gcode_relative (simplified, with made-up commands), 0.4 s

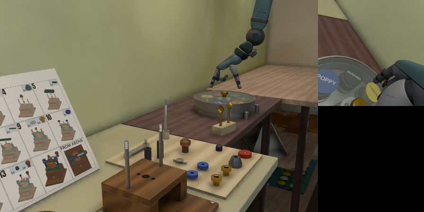R 540 143 974, 0 0 -100, 97 26 0, 72, tips 15 -13 123, 15 106 123, 6 43 78. Base. Camera 160 1484 1250, 45 -86 -26, -89 -46 -1

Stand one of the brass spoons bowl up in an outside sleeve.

G91 G1 X0.0 Y0.0 Z0.0 A0.0 B0.0 C0.0 S68.6
M100 (thumb) -0.1 4.0 0.9
M100 (index) 0.1 -5.4 2.2
M100 (middle) 0.1 -0.4 -1.1
